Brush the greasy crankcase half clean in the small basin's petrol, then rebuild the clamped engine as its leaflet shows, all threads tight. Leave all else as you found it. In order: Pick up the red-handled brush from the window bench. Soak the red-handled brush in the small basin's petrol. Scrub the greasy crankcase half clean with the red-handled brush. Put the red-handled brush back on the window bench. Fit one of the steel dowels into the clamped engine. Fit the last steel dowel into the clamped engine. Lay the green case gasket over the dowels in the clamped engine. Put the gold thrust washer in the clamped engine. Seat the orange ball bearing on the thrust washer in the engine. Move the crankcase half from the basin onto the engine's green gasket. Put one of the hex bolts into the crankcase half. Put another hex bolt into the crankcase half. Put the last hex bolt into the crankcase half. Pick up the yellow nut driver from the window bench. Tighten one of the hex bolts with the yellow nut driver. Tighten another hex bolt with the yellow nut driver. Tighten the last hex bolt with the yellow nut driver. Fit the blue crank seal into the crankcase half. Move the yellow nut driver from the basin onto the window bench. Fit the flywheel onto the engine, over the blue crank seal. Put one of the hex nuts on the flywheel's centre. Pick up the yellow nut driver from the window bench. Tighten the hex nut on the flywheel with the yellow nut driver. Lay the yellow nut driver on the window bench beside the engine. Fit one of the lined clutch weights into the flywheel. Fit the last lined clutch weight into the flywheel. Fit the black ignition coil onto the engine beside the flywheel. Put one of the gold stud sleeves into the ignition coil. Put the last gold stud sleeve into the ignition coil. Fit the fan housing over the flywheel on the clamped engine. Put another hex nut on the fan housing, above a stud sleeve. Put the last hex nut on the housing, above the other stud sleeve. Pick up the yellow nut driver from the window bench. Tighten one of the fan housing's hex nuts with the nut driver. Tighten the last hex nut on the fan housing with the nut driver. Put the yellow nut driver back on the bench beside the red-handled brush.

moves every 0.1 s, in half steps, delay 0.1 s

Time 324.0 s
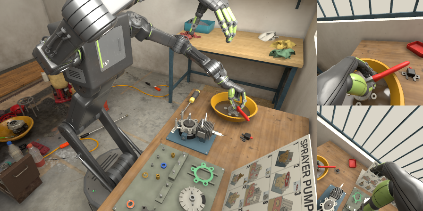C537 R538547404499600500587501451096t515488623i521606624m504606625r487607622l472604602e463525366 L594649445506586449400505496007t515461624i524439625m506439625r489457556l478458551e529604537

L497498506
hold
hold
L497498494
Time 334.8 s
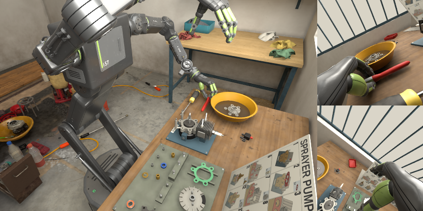C537 R538547404499600500587501451096t515488623i521606624m504606625r487607622l472604602e463525366 L568659480522586454424545547007t515461624i523439625m506439625r489457556l478458551e509586569

hold
L496500498
hold
hold
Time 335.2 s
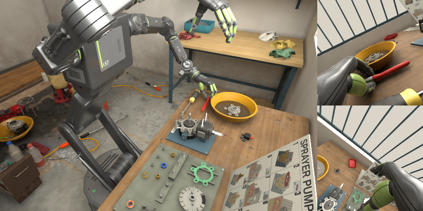C537 R538547404499600500587501451096t515488623i521606624m504606625r487607622l472604602e463525366 L568659480522586454424545547007t515461624i523439625m506439625r489457556l478458551e509587569

L498498500t504482493i498511496m499508497
L498496500t501494498i499504499m500503499
L496494500t500501500i500499500m500499500
L494492499t500503500i500497500m500497500
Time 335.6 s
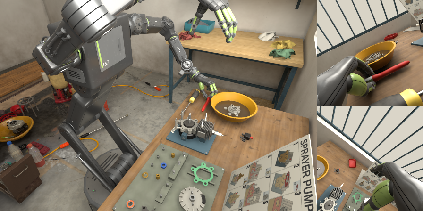C537 R538547404499600500587501451096t515488623i521606624m504606625r487607622l472604602e463525366 L568659480522586454424545547008t515461624i523439625m506439625r489457556l478458551e509587569

L494494501t500504500i500495500m500495500
L492494503t500511500i500492500m500493500r500500503l501502503
L489494505i500496500m500497500r500501504l500501503
L487496505i500501500r500502507l500501504
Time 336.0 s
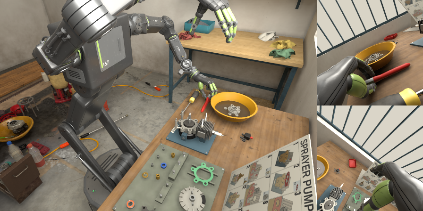C537 R538547404499600500587501451096t515488623i521606624m504606625r487607622l472604602e463525366 L567658481522586454424544547020t514468624i523433625m506433625r489457557l478459552e509585570

L490496503t501504500i500502500r500501504
L492498503t501504500m500501500r500499503
Lr500500502l500500502
Lt500503501r500500502
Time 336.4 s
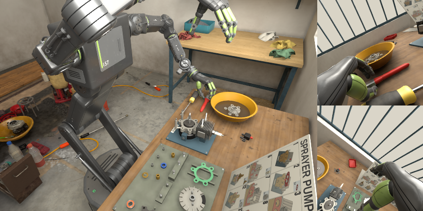C537 R538547404499600500587501451096t515488623i521606624m504606625r487607622l472604602e463525366 L566658482522586454424545547026t515473624i523433625m506432625r490459563l478460556e508584570

hold
Lr500501501l501500501
Lt499504501
Lr500501501e490514503
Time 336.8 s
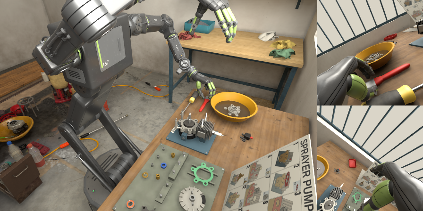C537 R538547404499600500587501451096t515488623i521606624m504606625r487607622l472604602e463525366 L566658482522586454424545547025t516473624i523433625m506433625r490459565l478460558e508584570

Ll500501501e481522506
L496500500e481524504
Le479526504
L496498498l501500501e479524504
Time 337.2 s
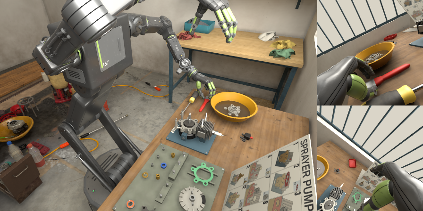C537 R538547404499600500587501451096t515488623i521606624m504606625r487607622l472604602e463525366 L566658482522586454424544547026t515473624i523433625m506433625r490460566l478460559e505587571

Le480526502
Le480526502
Le482524500
Le482524500
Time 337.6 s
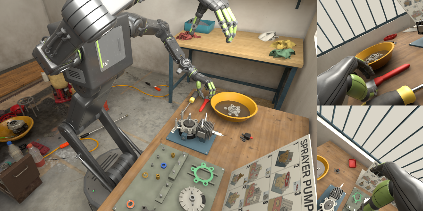C537 R538547404499600500587501451096t515488623i521606624m504606625r487607622l472604602e463525366 L565657482522586454424544547026t515474625i523433625m506433625r490460566l479461560e501592572

L498500498e484522498
Le486520499
Le486520499
Le486520499
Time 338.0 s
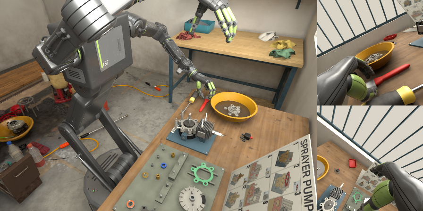C537 R538547404499600500587501451096t515488623i521606624m504606625r487607622l472604602e463525366 L565658482522586455424544547027t515474625i523433625m506433625r490460566l479461560e498596572

Le486518499
Le486518497
L498498498e486518497
Lt500502500e488516497
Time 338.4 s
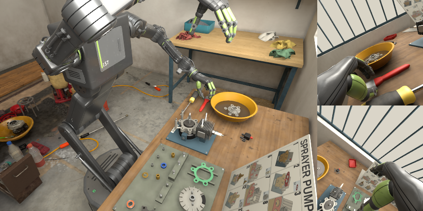C537 R538547404499600500587501451096t515488623i521606624m504606625r487607622l472604602e463525366 L565658482522586455424544547027t515474625i523433625m506433625r490460566l479461560e495599572

Le488516497
Le488516497
Le488516497
Lt501501500e488516495
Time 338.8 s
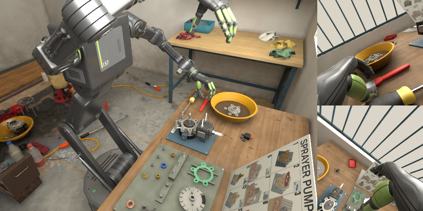C537 R538547404499600500587501451096t515488623i521606624m504606625r487607622l472604602e463526366 L565658482522586455423544547027t514475624i523433625m506433625r490460566l479461560e492602572

Le486518495
L498498500500502498500e486518495
Le486518495
Lt500500501e487520493
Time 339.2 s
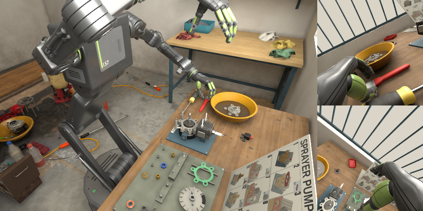C537 R538547404499600500587501451096t515488623i521606624m504606625r487607622l472604602e463526366 L565658482522586454424544547027t515475624i523433625m506433625r490460566l479461560e489606571

L498498498e485522490
L498490498e488514495
L498478498
L500454498504508500500t500499499
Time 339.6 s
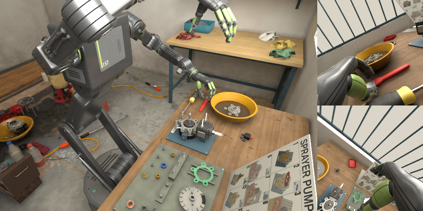C537 R538547404499600500587501451096t515488623i521606624m504606625r487607622l472604602e463525366 L565657482522586455424544548027t515475625i523433625m506433625r490460566l479461560e486610569

L502430496510520503500e567398531
L503420492514528505500e594350526
L501434488514528505500e594344506
L503452488514524503500e567388491
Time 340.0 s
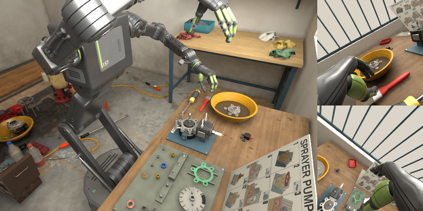C537 R538547404499600500587501451096t515488623i521606624m504606625r487607622l472604602e463525366 L566644481514589458430539560026t515474624i523433625m506433625r490460566l479461560e498591574

L507458493514520501500e535444490
L503458492514522501500
L500456484514526503500
L503450472516534502500
